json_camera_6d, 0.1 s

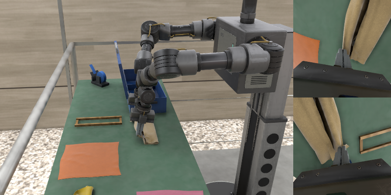R -56 96 1575, -18 86 48, -98 -11 -18, 1. L -37 171 1414, -17 90 40, 98 11 17, 1. Base. Camera 786, 0 -91 -41
{"right": {"position": [-0.056, 0.096, 1.575], "rotation": [0.097, 0.499, -0.861, -0.978, -0.112, -0.175], "gripper": 0.001}, "left": {"position": [-0.037, 0.171, 1.414], "rotation": [-0.109, -0.418, 0.902, 0.979, 0.114, 0.172], "gripper": 0.001}, "base": [0.000, 0.000, 0.000]}

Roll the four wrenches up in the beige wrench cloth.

{"right": {"position": [-0.053, 0.093, 1.574], "rotation": [0.095, 0.498, -0.862, -0.975, -0.129, -0.182], "gripper": 0.000}, "left": {"position": [-0.035, 0.169, 1.413], "rotation": [-0.109, -0.419, 0.901, 0.973, 0.139, 0.183], "gripper": 0.000}, "base": [0.000, 0.000, 0.000]}
